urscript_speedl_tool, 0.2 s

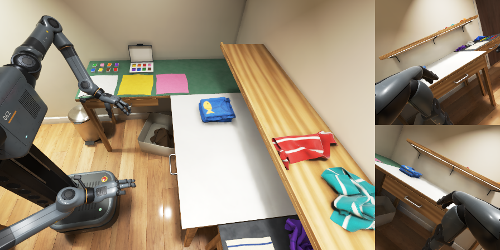R -263 857 315, 36 89 29, 88 -42 20, 96, tips 17 -13 122, 29 106 124, 6 107 124, -13 41 67. L -352 779 710, 32 91 -27, -94 33 2, 96, tips 17 13 122, 29 -105 124, 6 -107 125, -13 -40 67. Base. Camera 1721, 4 77 64, 100 -5 0

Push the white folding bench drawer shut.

halt
